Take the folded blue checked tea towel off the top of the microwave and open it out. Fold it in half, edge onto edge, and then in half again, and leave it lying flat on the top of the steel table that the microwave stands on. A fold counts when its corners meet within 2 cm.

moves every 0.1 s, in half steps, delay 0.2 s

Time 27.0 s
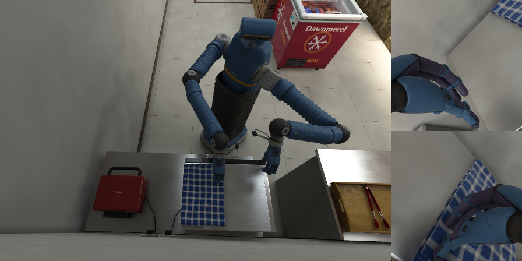C561 R532763327500600503497503400035t515516644i523566642m506567642r490567637e491720466 L588736329500600499503501600031t515482644i523435642m506435642r490434637e700732376

Rt500505500i500494500m500495500r500495500
Rt500505500i500494500m500495500r500495500
Rt500505500i500494500m500495500r500495500 L501496504
Rt500505500i500494500m500495500r500495500
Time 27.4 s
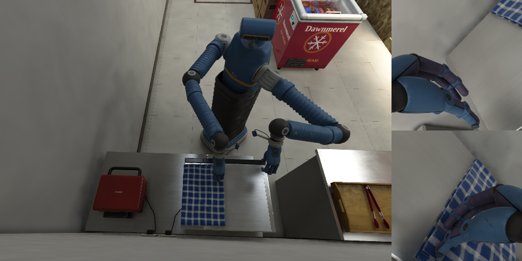C561 R532763327500600503497503400023t515522644i523559643m506560642r490560637e491720466 L588736329500600499503501600031t515482644i523435642m506435642r490434637e700732376

Rt500505500i500494500m500495500r500495500
Rt500505500i500494500m500495500r500495500
Rt500505499i500494499m500495500r500495500
Ri500493499m500495500r500495500
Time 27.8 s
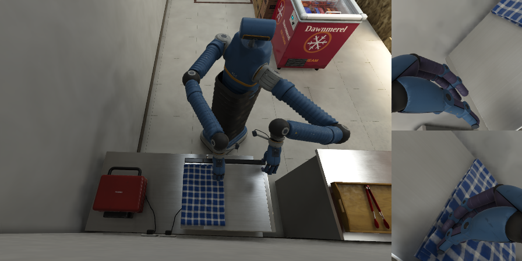C561 R532763327500600503497503400013t514525644i523553643m506555642r490555637e491720466 L588736329500600499503501600031t515482644i523435642m506435642r490434637e700732376

Rt501505500i499493499m500495500r500495500
Rt500501500i499493499m500495500r500495500
R501498506i499499499m500494500r500495500
Rt501500500m500494499r500495500
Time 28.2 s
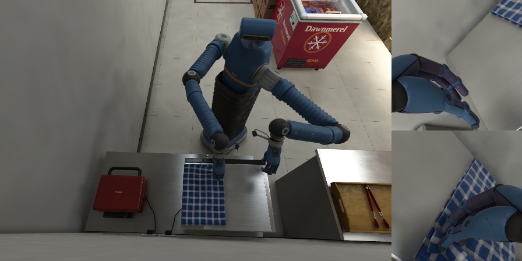C561 R532763327500600503497503400003t514530644i524547643m506549643r490548638e491720466 L588736329500600499503501600031t515482644i523435642m506435642r490434637e700732376

Rt501512499i498492496m499497497
Rt502525497i496485493m499495495
Rt503536494i494480490m499492494
Rt503535495
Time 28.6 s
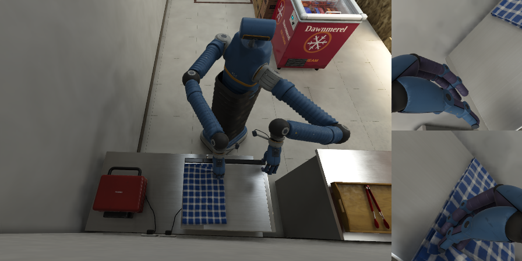C561 R532763327500600503497503400002t514529644i524547643m507545643r490542638e491720466 L588736329500600499503501600031t515482644i523435642m506435642r490434637e700732376

Rt503534494m499489495
Rt503535494i491482491
Ri492486493
Rm500487495
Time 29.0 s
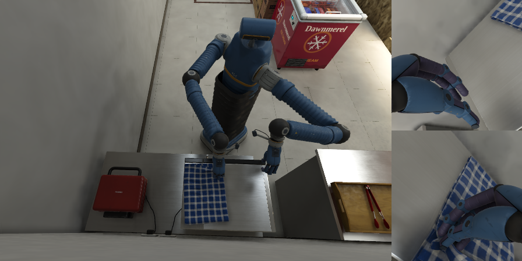C561 R532763327500600503497503400000t513535644i526540641m506547642r490542638e491720466 L588736329500600499503501600031t515482644i523435642m506435642r490434637e700732376

hold
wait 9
R499490504
R497476505
R495466505
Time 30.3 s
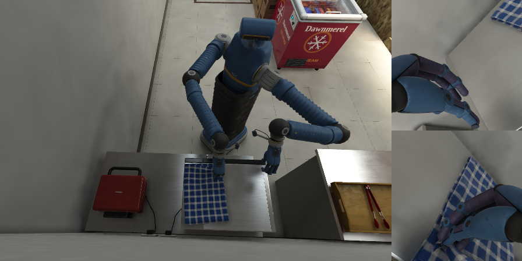C561 R532763327500600503497503400000t512535644i524537640m506547642r490542638e491720466 L588736329500600499503501600031t515482644i523435642m506435642r490434637e700732376

R495462505
R497470505
hold
hold
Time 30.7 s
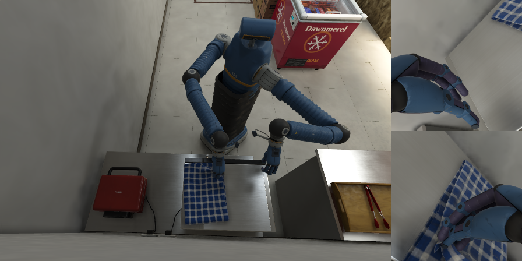C561 R531757327500600503497503400000t512536644i524537640m506548643r490542638e491717466 L588736329500600499503501600031t515482644i523435642m506435642r490434637e700732376

hold
hold
R499494504 L499496504
R488482502494506499500 L493496505
R473468496486512500500 L486498504
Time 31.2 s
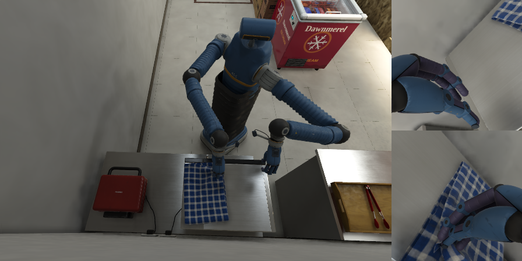C561 R531756327500600503497503400000t512536644i524537640m506548643r490542638e492717466 L588736329500600499503501600031t515482644i523435642m506435642r490434637e700732376

R458458492480518499500 L476502503
R450452487476522499500 L466506503
R439452482475526497500 L458510504
R435454479477528497500 L450512505
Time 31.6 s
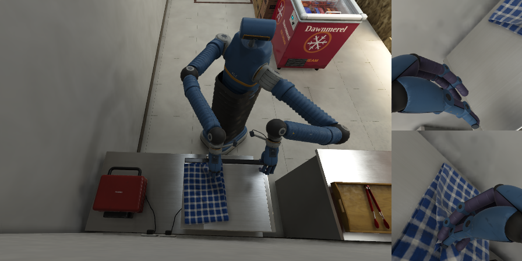C561 R524750324500600492487493401000t512536644i524537640m506548643r490541638e488714469 L584737329500600499503501600031t515482644i523435642m506435642r490434637e698731375

R430454477479530497500 L444516506502500500500
R428456477481530494500 L438518506
R424462478483530494500 L430520507
R425466482483532494500 L420522509502500502500
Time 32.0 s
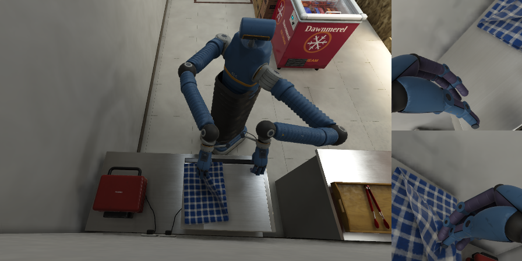C561 R509740318500597477466478408000t512536644i524537640m506548643r490541638e485709472 L573740330501600500503500600031t515482644i523435642m506435642r490434637e691727371

R429470485485530494500 L412522508e438472476
R434476491487528494500 L410524506502500500500
R441482494489526493500 L410526506
R447484497489524491500 L412532506
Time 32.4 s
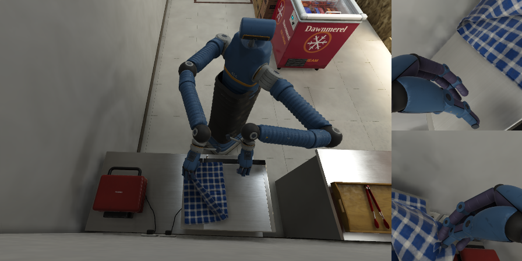C561 R495734313499595468448472419000t513536644i524538640m506548643r490541638e486707472 L558746330500600502503498600031t515482644i523435642m506435642r490434637e678722366

R458484500491520493500 L422538505500500502500
R466486503491518495500 L434544503
R478488505493514495500 L452542500e458502490
R487492506495510497500t505531493 L466532503
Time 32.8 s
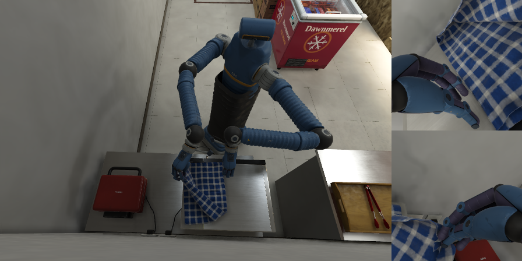C561 R482731310498592460432470433000t513536644i524538641m506548643r490541638e487707472 L537755331501600503503497600031t515482644i523435642m506435642r490434637e662718361

R493494507 L482516504
R499494506
Rt505532494m500486494
hold
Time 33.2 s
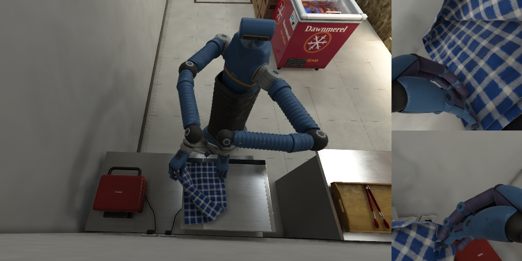C561 R480730310497591458428469438000t513536644i524537640m506547643r490541638e487707472 L531761331500600503503497600031t515482644i523435642m506435642r490434637e656718359

hold
Rt504532493m498485493
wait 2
L501498508
L501500510
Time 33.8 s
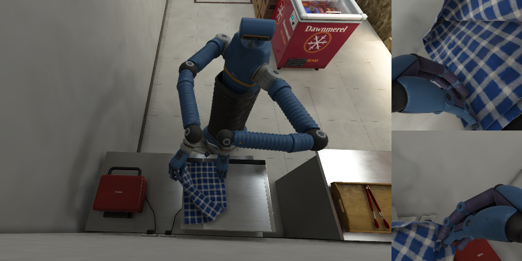C561 R479730310497591458428469438000t513537644i525538641m507548644r490541638e487707472 L531761331500600503503497600031t515482644i523435642m506435642r490434637e655718359

L501500508
hold
hold
hold
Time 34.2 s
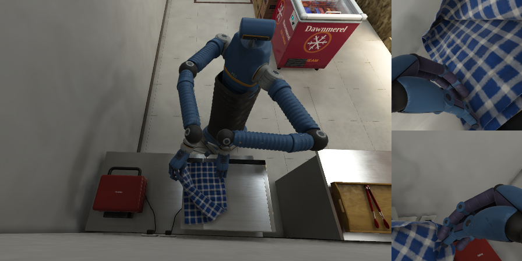C561 R480730310497591458428469438000t513537644i525538641m507548644r490541638e487707472 L531762331500600503503497600031t515482644i523435642m506435642r490434637e656719359

L501498506
L501502504
L501506504
L501508504
L501508504
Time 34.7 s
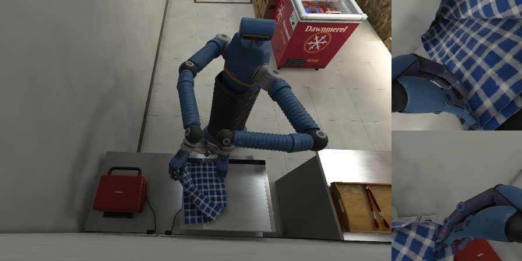C561 R480730310497591458428469438000t513537644i525538641m507548644r490541638e487707472 L531762331500600503503497600031t515482644i523435642m506435642r490434637e656719359

R501496506 L501496504
hold
hold
hold
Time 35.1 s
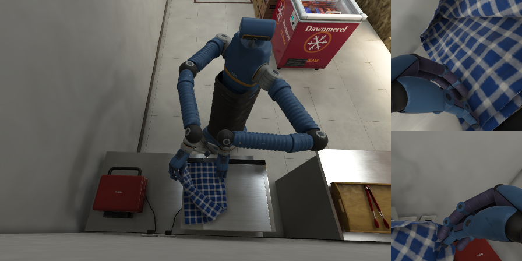C561 R480730310497591458428469438000t513537644i525538641m507548644r490541638e487707472 L531763332500600503503497600031t515481644i523435642m506435642r490434637e656719359

Lt500501500
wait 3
Lt500498500i500502500m500501500r500502500
Lt500495500i500505500m500504500r500505500
Li500505500
Lt500495500i500505500m500504500r500505500
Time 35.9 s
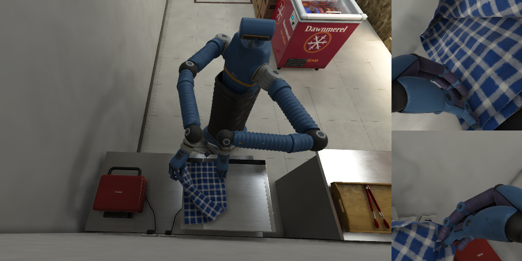C561 R480730310497591458428469438000t513537644i525538641m507548644r490541638e487707472 L531763331500600503503497600030t515481644i523436642m506436642r490435637e656719359

Lt500495500i500505500m500504501r500505500
Lt500495500i500505500m500504501r500505500
Lt500495500i500506500m500505500r500505500
Lt500495500i500506500m500506500r500505500
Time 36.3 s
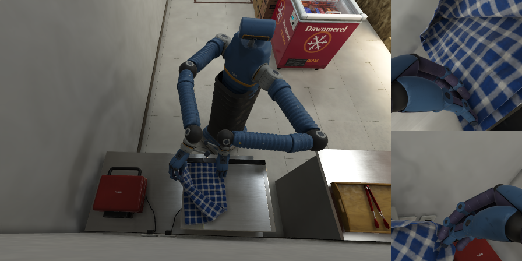C561 R480730310497591458428469438000t513537644i525538641m507548644r490541638e487707472 L531763332500600503503497600019t515477644i523443642m506441642r490442637e656719359

Lt500495500i500506500m500506500r500505500
Lt500495500i500506500m500505500r500505500
Lt500495499i500506499m500506499r500505500
Li500507499m500506499r500505500
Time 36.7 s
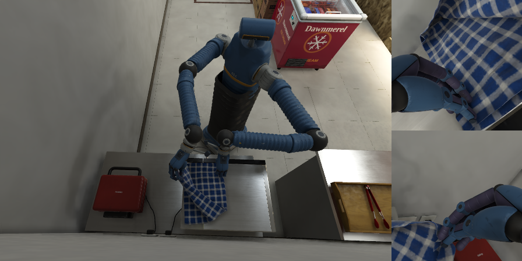C561 R480730310497591458428469438000t513537644i525538641m507548644r490541638e487707472 L531763331500600503503497600010t515473644i523449643m506448643r490448638e656719359

Lt500495499i500507499m500505499r500505500
Lt500499500m500505500r500505500
Li499501499m500505500r500505500
L499498504m500506500
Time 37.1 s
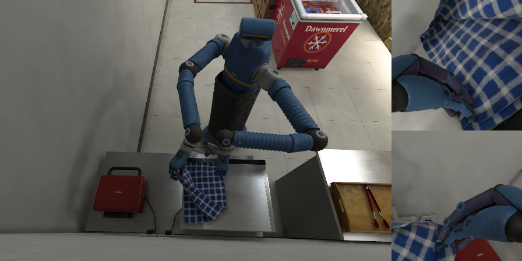C561 R480730310497591458428469438000t513537644i525538641m507548644r490541638e487707472 L531763331500600503503497600001t515469644i524454643m506452642r490454638e656719359

Lt500492500i498506498m500502499
Lt501479498i497513495m500504496
Lt502466495i495518491m500507494
Lt503464494i494517490m499509494
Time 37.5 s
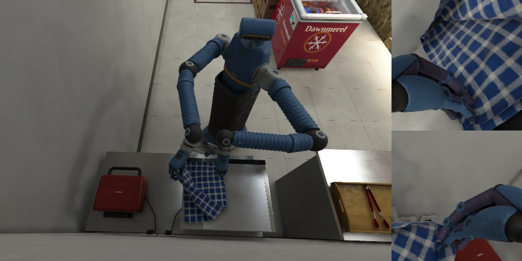C561 R480730310497591458428469438000t513537644i525538641m507548644r490541638e487707472 L531763331500600503503497600000t515471644i523456643m506455643r490458638e656719359

Lt503464494i494517490m499509495
Li495518490
hold
Li493516491m500510495
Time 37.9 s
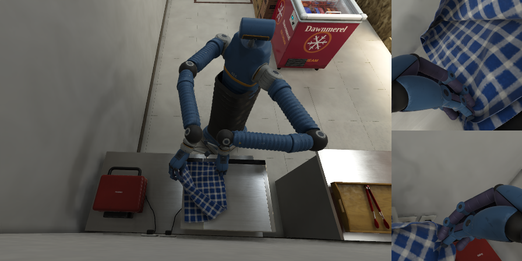C561 R480730310497591458428469438000t513537644i525538641m507548644r490541638e487707472 L531763332500600503503497600000t514468644i524458642m505455642r490458638e656719359

hold
hold
Li495517491
hold
hold
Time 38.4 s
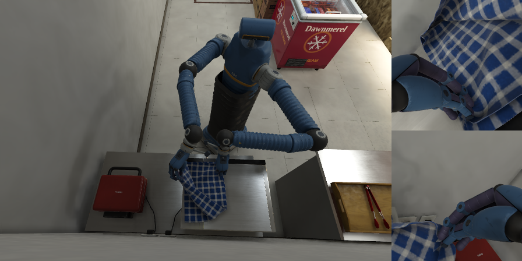C561 R480730310497591458428469438000t513537644i525538641m507548644r490541638e487707472 L531763331500600503503497600000t513467644i522457642m506454642r490458638e656719359

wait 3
L501496504
L501484504
L501472504i495518490
L501466504
L501468504
L501480504
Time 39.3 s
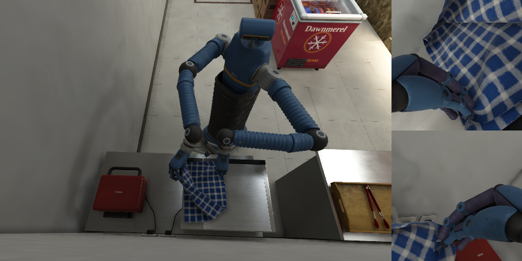C561 R480730310497591458428469438000t513537644i525538641m507548644r490541638e487707472 L531761331500600503503497600000t514467644i522458642m506453643r490458638e655719359

hold
hold
hold
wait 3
R497492510495510497500 L510482499498504500500
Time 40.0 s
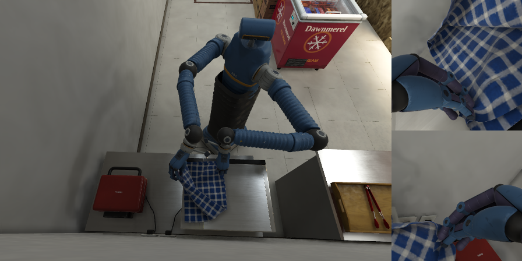C561 R480730310497591458428469438000t513537644i525538641m507548644r490541638e487707472 L531757331500600503503497600000t514467644i523458642m506453643r490458638e655718359

R496490515491520493500 L519464491496508501500
R494486519486528490500 L530448486494512501500
R495482521482536488500 L538438483494516503500e540498511
R493480523482542484500 L544430480494518503500e548498514
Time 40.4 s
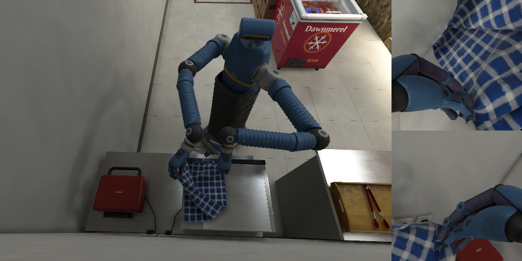C561 R479730311496590456423469444000t513537644i525538641m507548644r490541638e486706473 L533754330500600502506498600000t514467644i523458642m506453643r490458638e658718360

R493480525479544483500 L543426478492520503500
R494480527479544481500 L539432475492520501500
R496476529479542477500 L533436473494520501500
R496472531480542474500 L526442472494522501500
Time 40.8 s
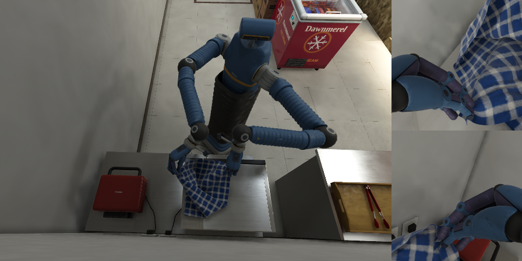C561 R477726315491582444406474478000t513537644i525538641m507548644r490541638e485703474 L543739324498600496521504598000t514467644i523458642m506453643r490458638e667717363

R496470533480540472500 L523448473494522501500
R503468534478538473500 L520450471494522501500
R503468534478538471500 L518452471494522499500
R503470534478540471500 L520452471494522499500e515498506
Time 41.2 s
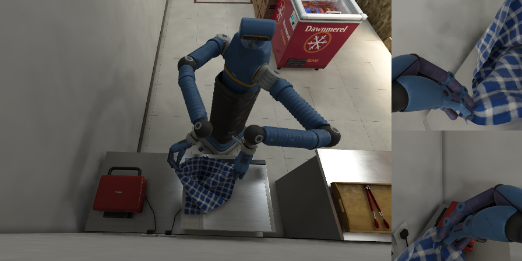C561 R476721320488576436401490506000t513537644i525538641m507548644r490541638e485700475 L548729318497600493535507593000t513467644i523458642m506453643r490458638e673718364

R502470532478540471500 L518452471494522501500e515498506
R504470532480538470500 L518452471494522501500e506496503
R505468534480536468500 L514452470492522499500
R509466533481534466500e519488493 L510450470492522499500
